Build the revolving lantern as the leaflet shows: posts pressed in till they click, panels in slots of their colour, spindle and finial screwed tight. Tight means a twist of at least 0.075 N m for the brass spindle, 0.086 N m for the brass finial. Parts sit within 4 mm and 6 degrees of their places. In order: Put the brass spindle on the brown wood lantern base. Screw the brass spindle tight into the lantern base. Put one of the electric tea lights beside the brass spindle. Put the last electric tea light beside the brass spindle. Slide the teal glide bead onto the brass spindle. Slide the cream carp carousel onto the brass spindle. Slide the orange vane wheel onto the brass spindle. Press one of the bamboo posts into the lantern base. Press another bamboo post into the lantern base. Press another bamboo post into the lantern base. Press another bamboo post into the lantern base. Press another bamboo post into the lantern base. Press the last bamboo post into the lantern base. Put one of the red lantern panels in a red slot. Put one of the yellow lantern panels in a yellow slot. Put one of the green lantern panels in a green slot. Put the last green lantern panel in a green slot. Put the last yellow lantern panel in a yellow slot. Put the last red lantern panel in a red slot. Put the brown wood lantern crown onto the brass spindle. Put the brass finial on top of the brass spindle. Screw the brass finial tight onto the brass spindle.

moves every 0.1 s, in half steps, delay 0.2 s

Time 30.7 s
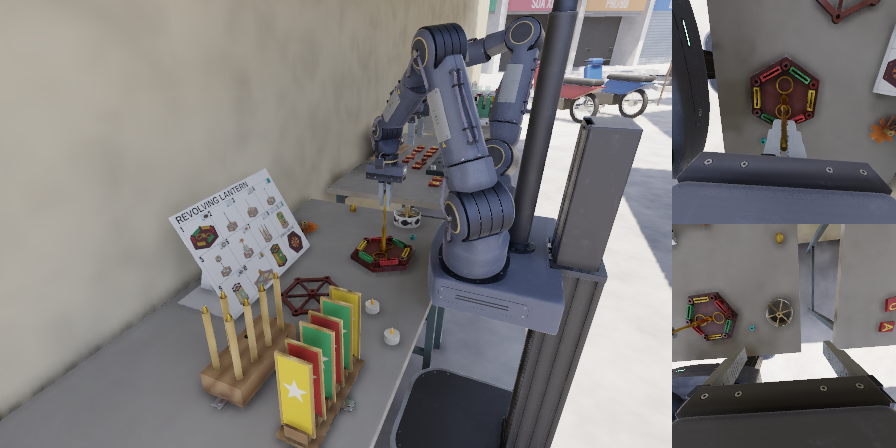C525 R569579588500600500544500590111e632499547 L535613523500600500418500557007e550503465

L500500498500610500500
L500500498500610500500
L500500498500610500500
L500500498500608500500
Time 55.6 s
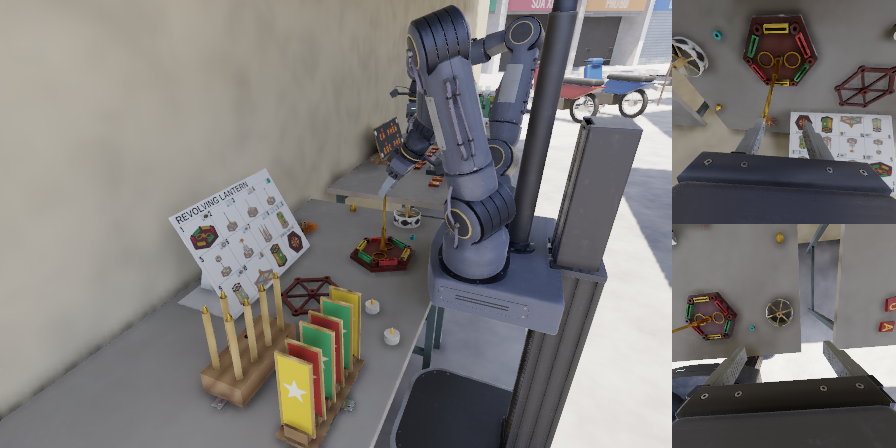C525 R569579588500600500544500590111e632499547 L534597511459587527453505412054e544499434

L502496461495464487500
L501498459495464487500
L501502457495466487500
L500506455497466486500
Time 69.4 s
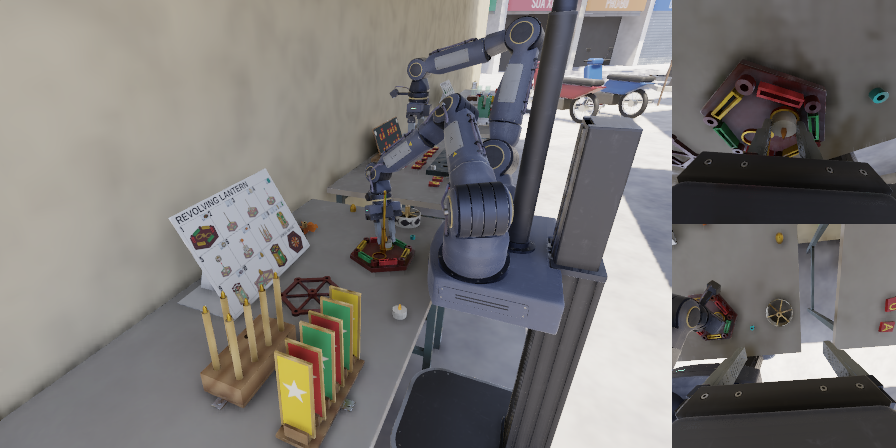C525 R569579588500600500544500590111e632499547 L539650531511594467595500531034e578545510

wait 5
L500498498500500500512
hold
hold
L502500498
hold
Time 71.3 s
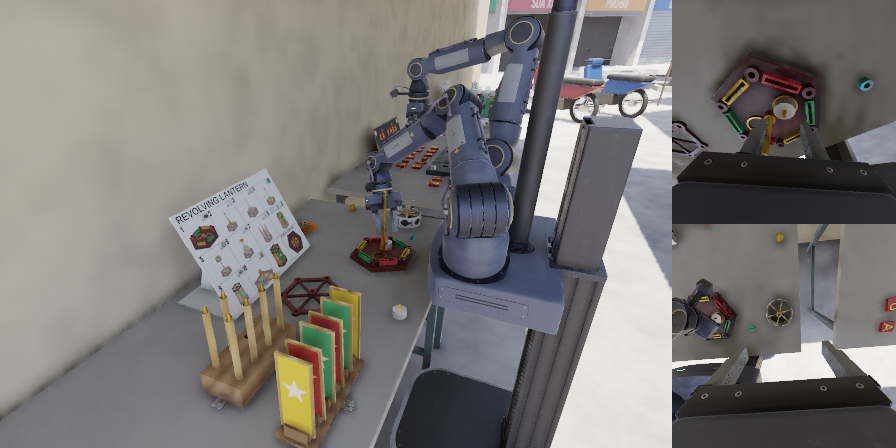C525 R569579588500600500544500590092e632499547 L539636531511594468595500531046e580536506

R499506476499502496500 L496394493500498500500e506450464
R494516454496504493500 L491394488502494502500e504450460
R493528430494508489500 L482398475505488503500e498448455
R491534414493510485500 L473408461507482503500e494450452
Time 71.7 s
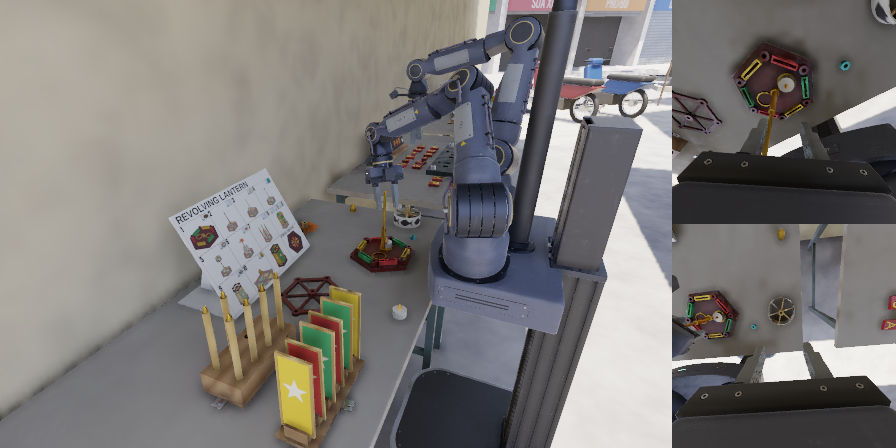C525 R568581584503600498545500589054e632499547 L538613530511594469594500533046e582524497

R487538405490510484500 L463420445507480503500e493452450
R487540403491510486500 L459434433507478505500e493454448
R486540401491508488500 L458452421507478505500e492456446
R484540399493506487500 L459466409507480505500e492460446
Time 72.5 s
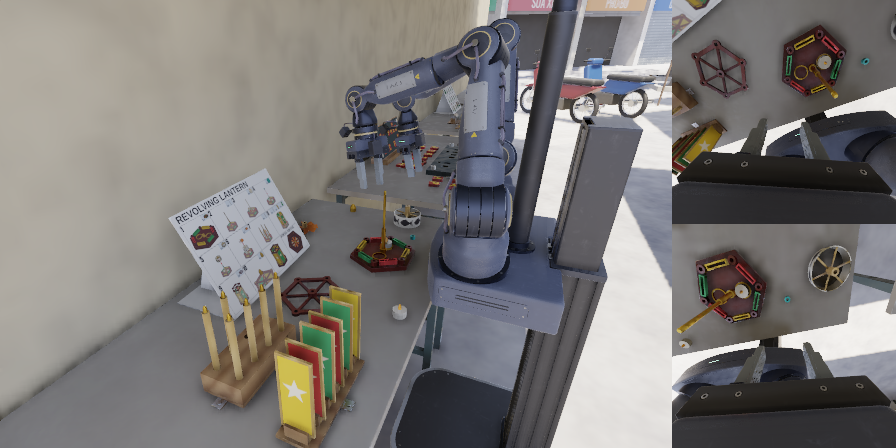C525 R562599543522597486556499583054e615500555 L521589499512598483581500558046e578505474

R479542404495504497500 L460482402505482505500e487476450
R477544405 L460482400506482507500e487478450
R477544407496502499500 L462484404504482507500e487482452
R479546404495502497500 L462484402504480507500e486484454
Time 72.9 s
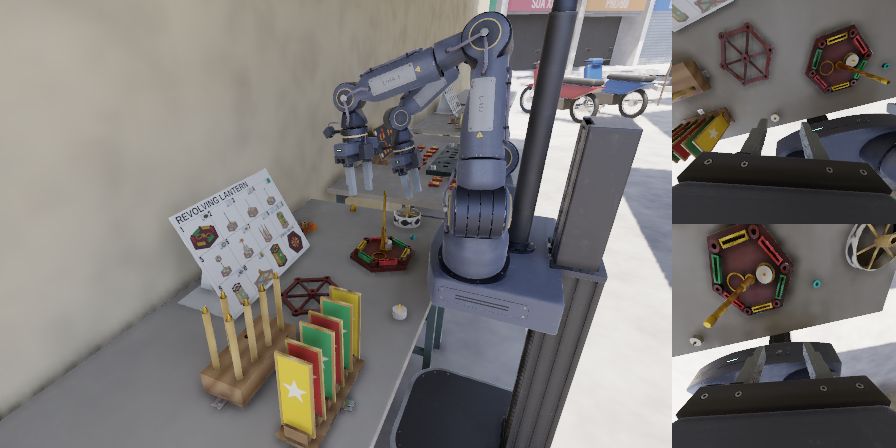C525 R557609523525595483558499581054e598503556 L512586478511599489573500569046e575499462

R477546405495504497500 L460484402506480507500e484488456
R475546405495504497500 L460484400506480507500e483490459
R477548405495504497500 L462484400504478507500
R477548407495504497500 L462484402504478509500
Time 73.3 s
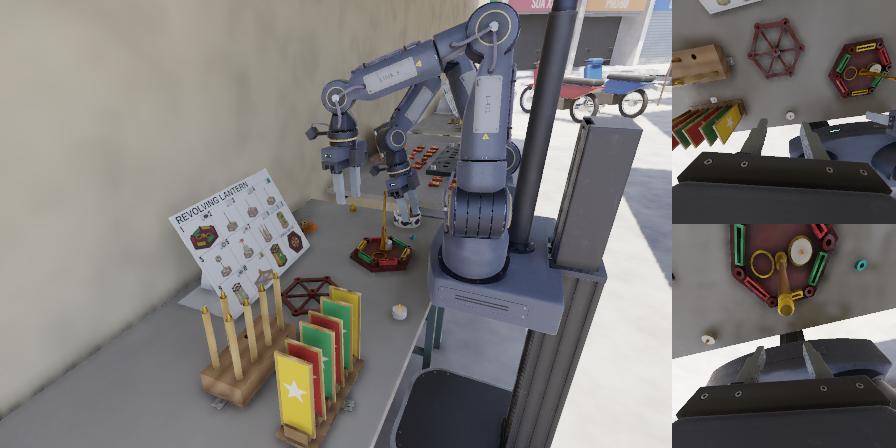C525 R552619502528594480560500580054e577509551 L503583457507600495561500579046e572496452

R475548407495504495500 L463486408504480509500
R476548409495504495500 L467488417504482507500
R478548409495504497500 L475490434501484506500
R478548409493504497500 L483492452501490504500
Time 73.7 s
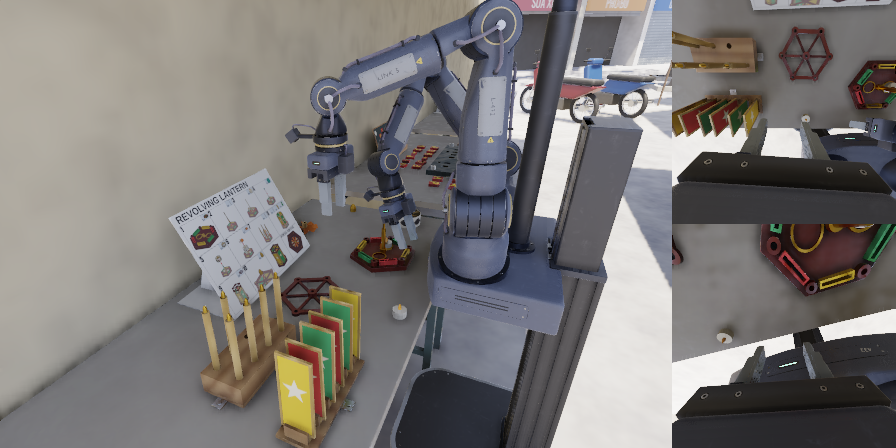C525 R546630482531592476562499578054e559518538 L494580437502600500548499587046e567495443

R476548409493504495500 L493494477500496502500
R476548411495506495500
R478544417495504497500
R481542422493504497500 L505498503
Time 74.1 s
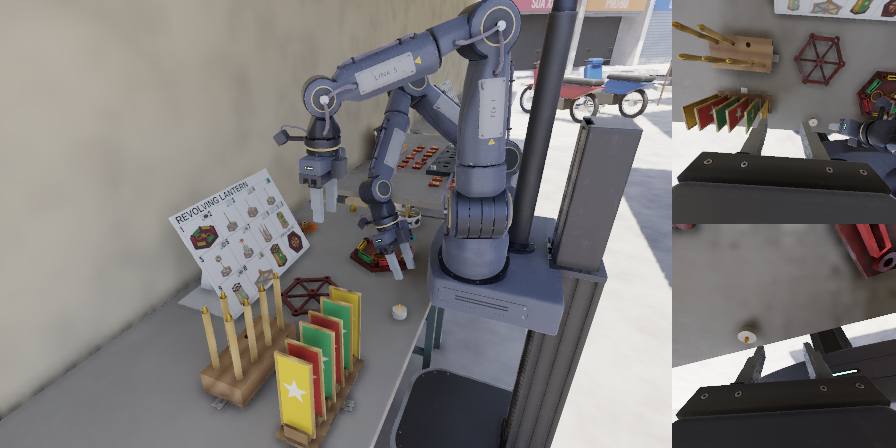C525 R542639464534590473564499577054e549527528 L492579430500600501544499590046e565495440

R485532440495504497500
R489522457
R493512479498502500500
hold
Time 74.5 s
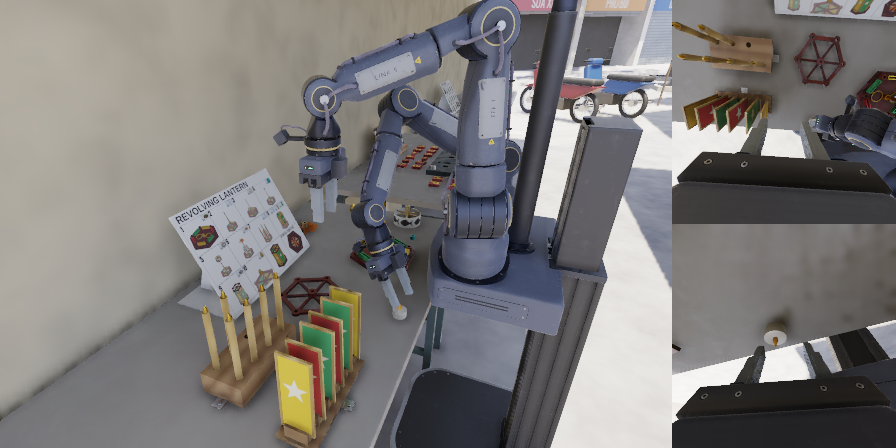C525 R538648448536588469566499575054e541540514 L492579431500600500544500590046e566495441

R500498502
hold
hold
hold
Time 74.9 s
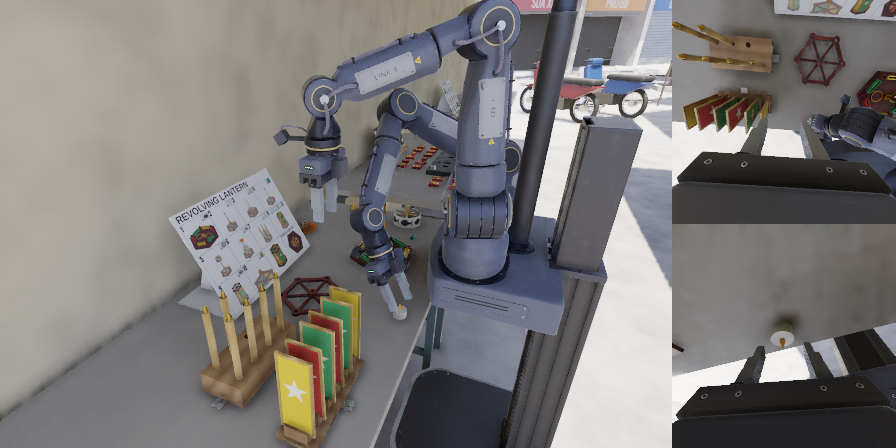C525 R537649447536588468567500574054e541541514 L492579431500600500544500590046e566495441

L505498503
hold
L505498503
hold
hold
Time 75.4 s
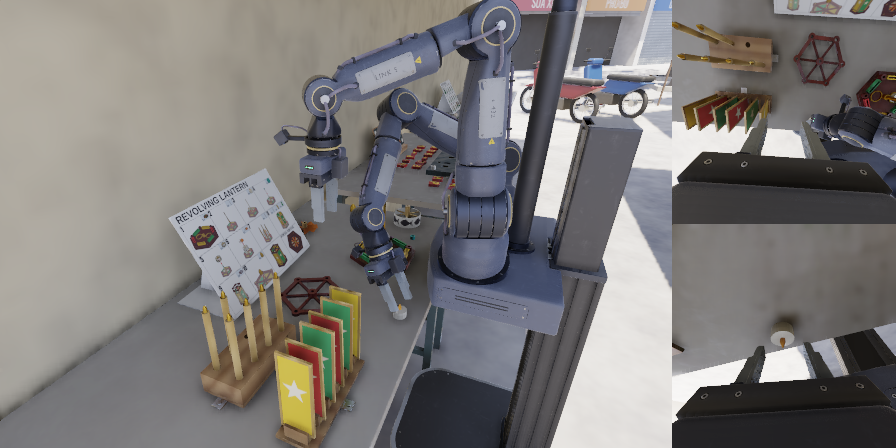C525 R537649447536588468567500574054e541541514 L492579431500600500544500590046e566495441

R500510502
R498522502498498500500
R498526502
R502522502e490520502
R502512502e494512501
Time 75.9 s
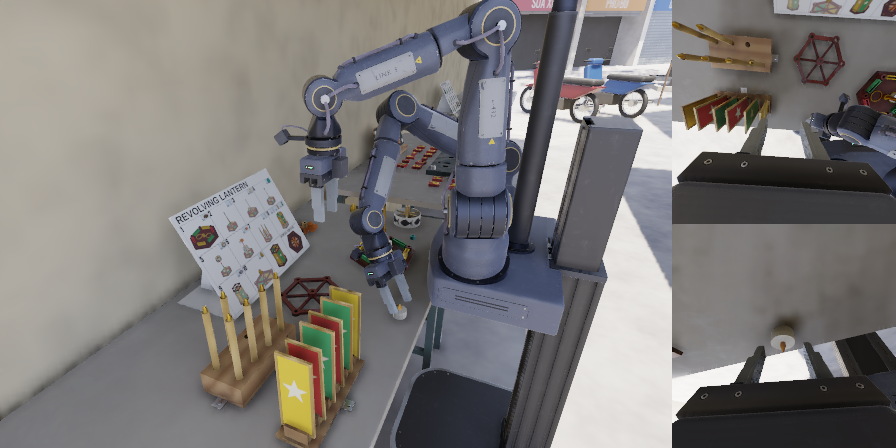C525 R537651447536588468566500575054e540542514 L492579431500600500544500590046e566495441

Re498504500
hold
hold
R502498500500500500460
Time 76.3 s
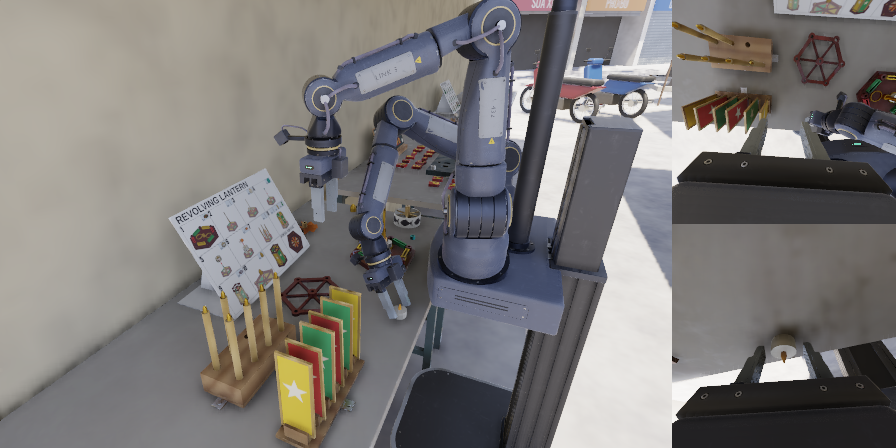C525 R537654447536588468566500575054e539545514 L492579431500600500544500590046e566495441

R502498500500500500460
R502500502500500500460
R502500502
R502498502500500502460
hold
R502498502500500500500
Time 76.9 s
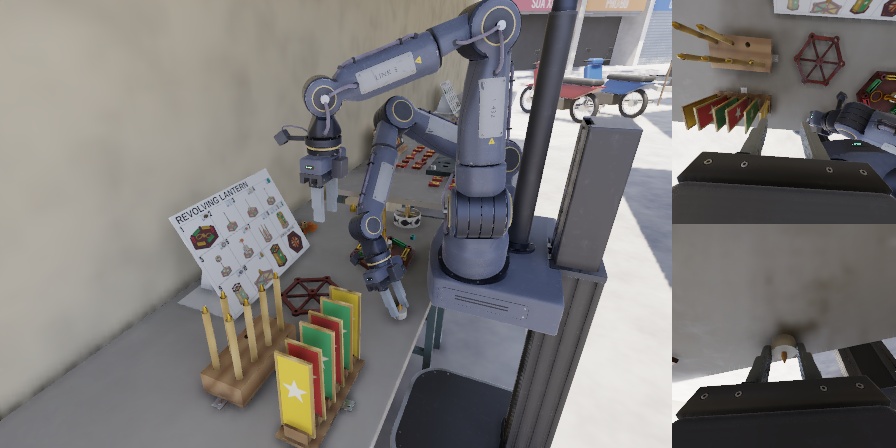C525 R537654447536588468566500575035e539545514 L492579431500600500544500590046e566495441

R502500502
hold
hold
R502498500
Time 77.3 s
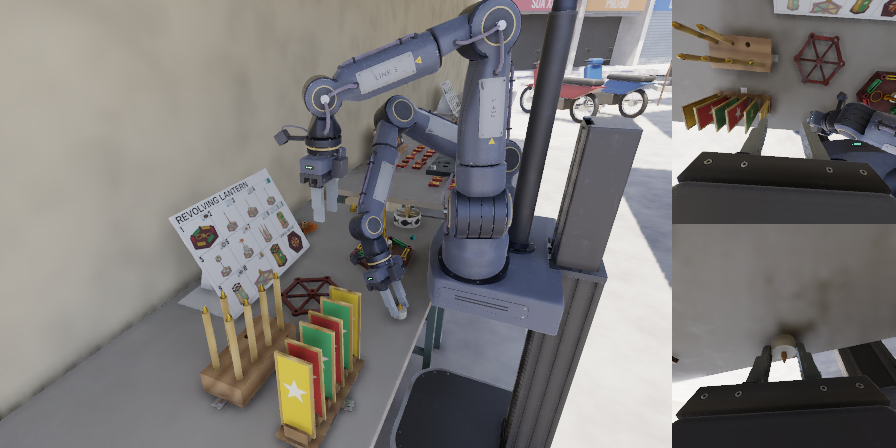C525 R537654448536588468566500575035e539545514 L492579431500600500544500590046e566495441

hold
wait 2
R502480510500496500500
R501462522500490500500
R500448547500480500500
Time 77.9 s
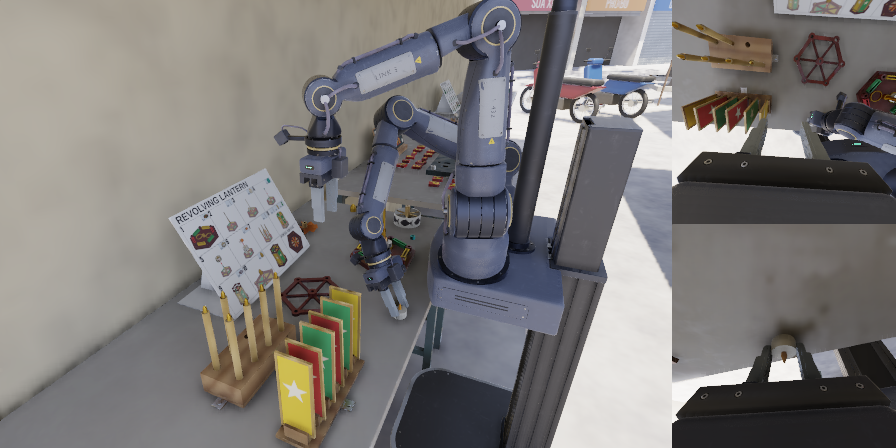C525 R537653448536588468565500576035e539544515 L492579431500600500544500590046e566495441

R499444568500470500500
R496444577500464500500
R497450579502462500500
R497460580502462500500
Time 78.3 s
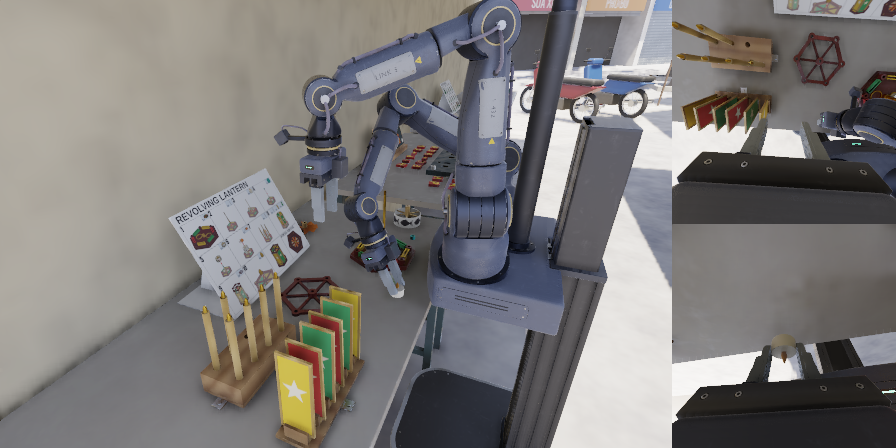C525 R536643459540588475552501585035e542538521 L492579431500600500544500590046e566495441

R496468583500462500500e507490543
R495480581500464498500e505498540
R494488583502462500500e505500534
R494498583502462500500
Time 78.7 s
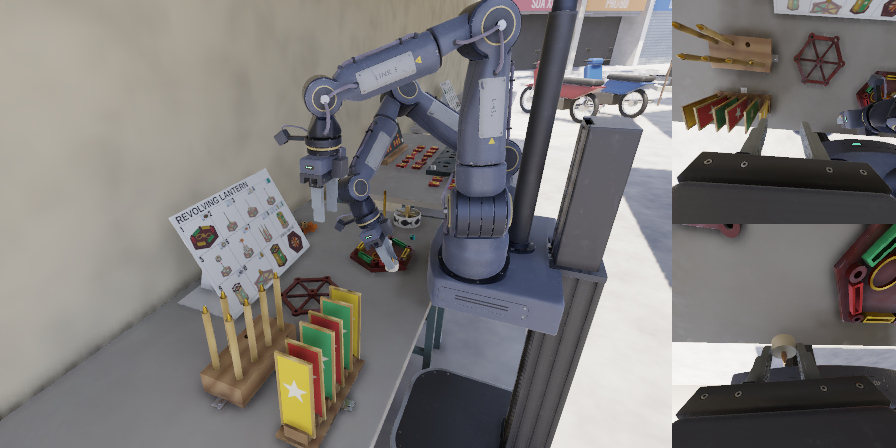C525 R535634479547588488523501597035e545533533 L492579431500600500544500590046e566495441

R494506583502462500500
R494518585500464500500
R496528585500464500500
R498534584500464500500
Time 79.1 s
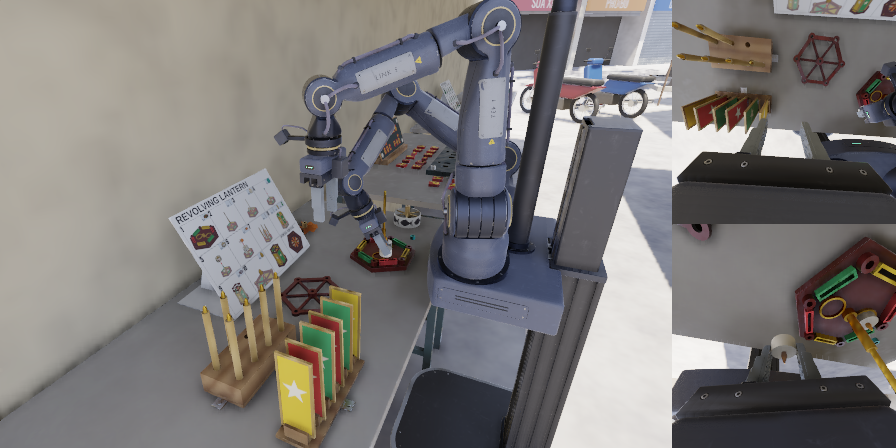C525 R533635494548588501498500600035e546534538 L492579431500600500544500590046e566495441

R499538578502466502500
R498536556502476502500
R499530533500486500500
R501516514500494500500
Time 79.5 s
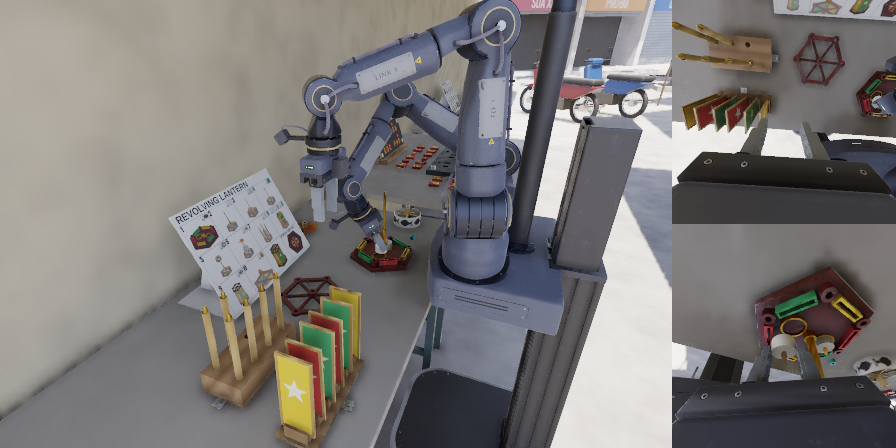C525 R532644513546588514471500596035e545537544 L492579431500600500544500590046e566495441

hold
hold
hold
R502500502
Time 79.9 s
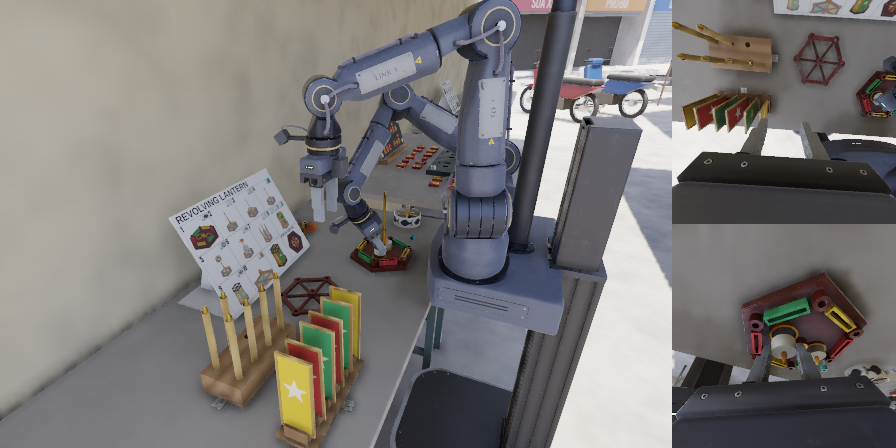C525 R532646514546588515469500595035e544539544 L492579431500600500544500590046e566495441

R500504502
R500508502
R500510500
R500510500
R502510500
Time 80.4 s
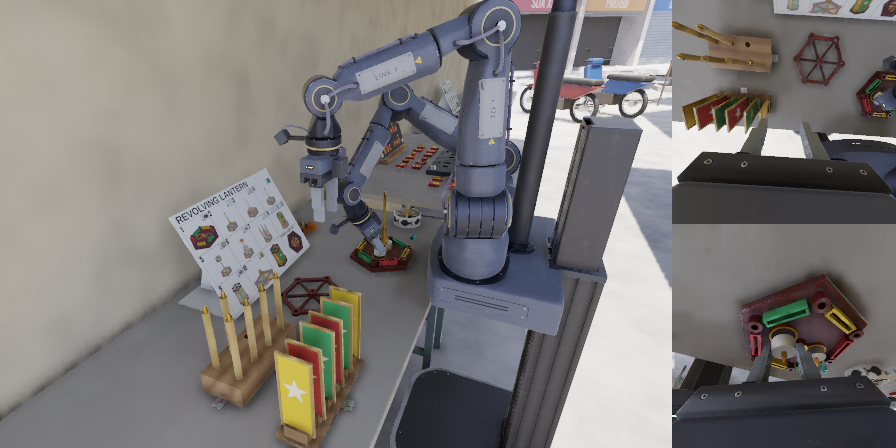C525 R532647515546588515469500595035e544540544 L492579431500600500544500590046e566495441

R502510502
R502508502
R502504500
R502502500
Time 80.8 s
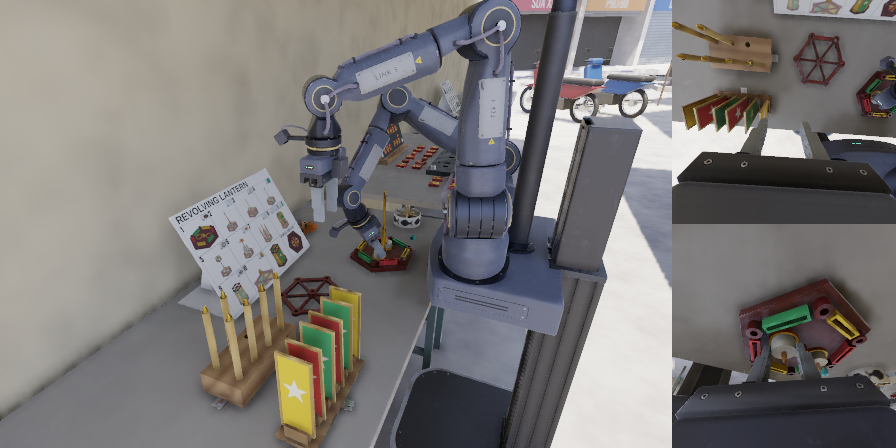C525 R532650515546588515469500595035e543541544 L492579431500600500544500590046e566495441

hold
hold
R502500500500500500512
hold
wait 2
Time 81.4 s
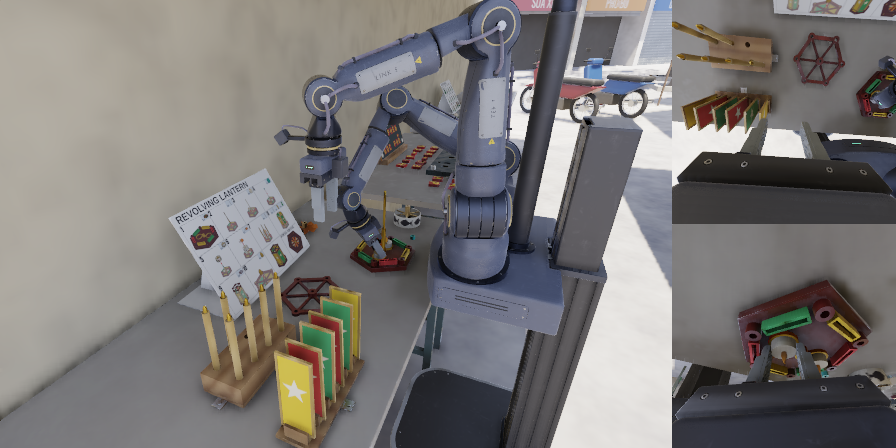C525 R532650515546587515469500595035e542542544 L492579431500600500544500590046e566495441

hold
hold
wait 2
R502476500500500502490
R502450502
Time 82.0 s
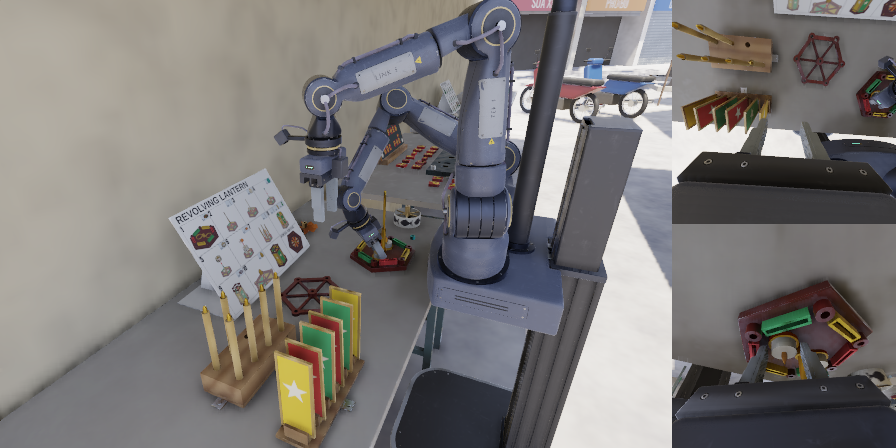C525 R532650515546587515469500595047e542542543 L492579431500600500544500590046e566495441

R502424502
R502408502e536450517
R502396500
R502396502500500498500
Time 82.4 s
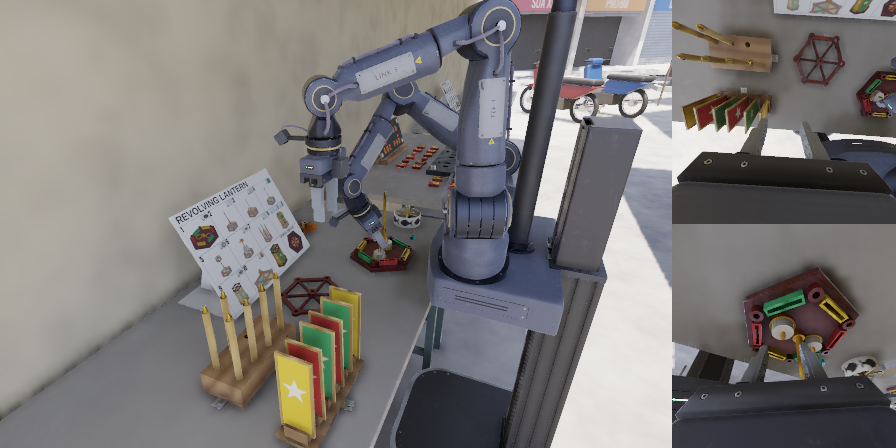C525 R532635515545588515469500595037e549532545 L492579431500600500544500590046e566495441

R504394499
R504394501
R506394509500502500500
R512398518500504500500
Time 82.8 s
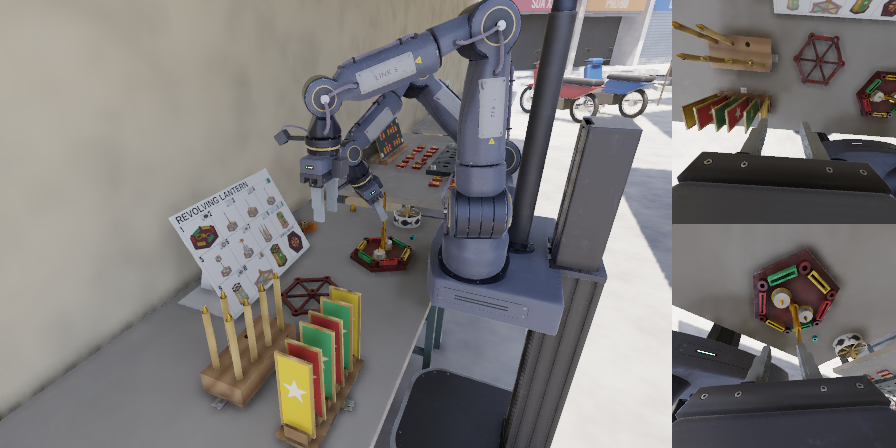C525 R532612515545588515469500595037e559521547 L492579431500600500544500590046e566495441

R527422541500510498500
R545450566500516498500
R559492575500516500500
R569526571500514500500
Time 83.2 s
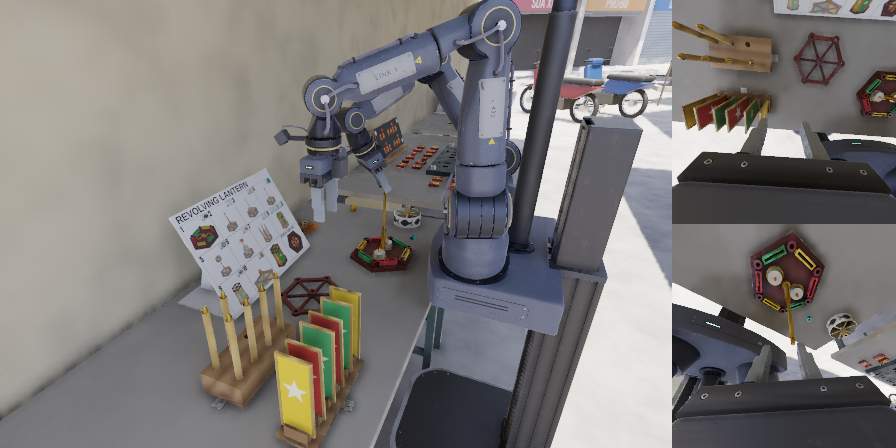C525 R536596521546588512474500597037e568514550 L492579431500600500544500590046e566495441

R569550565502514500500e545494539
R564560560502512500500
R555570555500510500500
R550578548500508500500
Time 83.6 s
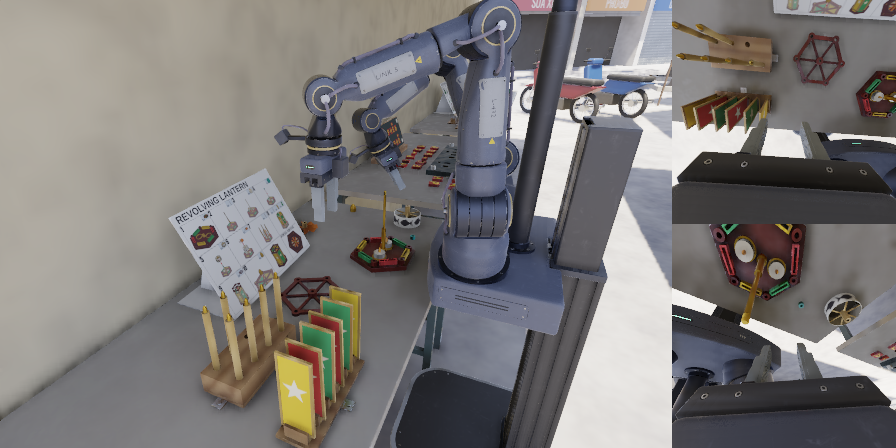C525 R552605537547588507486500599037e583510560 L492579431500600500544500590046e566495441

R544584543500506500500
R540590540500506500500
R532592536500506502500
R527594529500504502500
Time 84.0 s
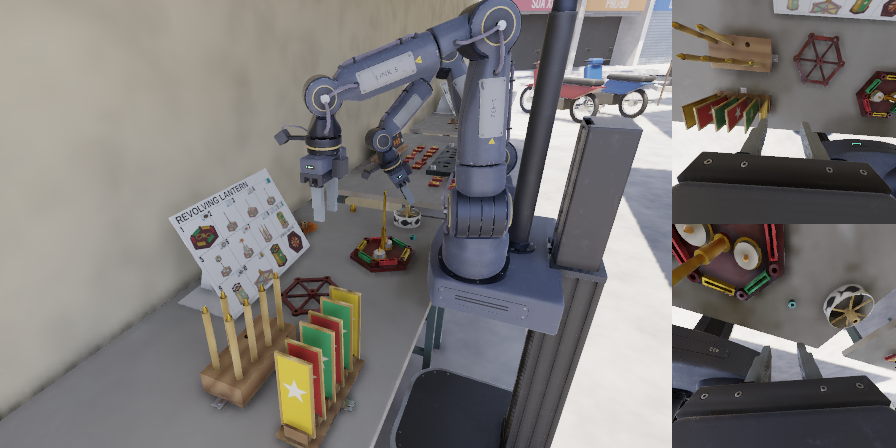C525 R561623547548588504491500600037e582514566 L492579431500600500544500590046e566495441

R521592520
R513588512500502500500
R505566505
R502548502
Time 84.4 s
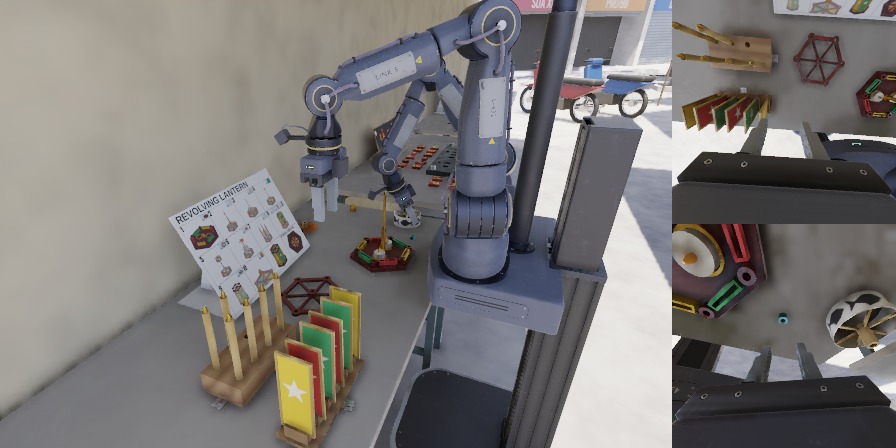C525 R566644552548588502494501600037e571525571 L492579431500600500544500590046e566495441

R502526500
hold
hold
hold
